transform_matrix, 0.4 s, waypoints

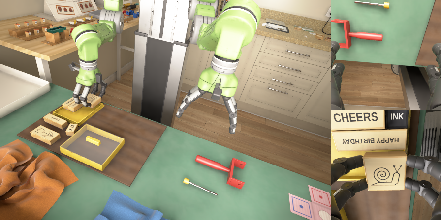R 330 -143 43, 0 -2 -100, -99 10 0, 51, tips 18 -34 137, 18 33 134, -18 33 134, -18 -33 134. L 447 307 208, 0 0 -100, 0 -100 0, 126, tips 18 74 147, 18 -74 147, -18 -74 147, -18 74 147. Base. Camera 927 287 553, -79 -16 -59, -29 95 14
right matrix: -0.104 -0.995 0.001 0.330 -0.994 0.104 -0.021 -0.143 0.021 -0.004 -1.000 0.043; gripper: 0.051; thumb: 0.018 -0.034 0.137; index: 0.018 0.033 0.134; middle: -0.018 0.033 0.134; ring: -0.018 -0.033 0.134
left matrix: 1.000 0.000 0.000 0.447 0.000 -1.000 -0.001 0.307 0.000 0.001 -1.000 0.208; gripper: 0.126; thumb: 0.018 0.074 0.147; index: 0.018 -0.074 0.147; middle: -0.018 -0.074 0.147; ring: -0.018 0.074 0.147
base: 0.000 0.000 0.000

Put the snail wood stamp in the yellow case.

right matrix: -0.111 -0.994 -0.002 0.329 -0.994 0.111 -0.021 -0.143 0.022 -0.001 -1.000 0.027; gripper: 0.036; thumb: 0.018 -0.029 0.136; index: 0.018 0.024 0.132; middle: -0.018 0.024 0.132; ring: -0.018 -0.024 0.132
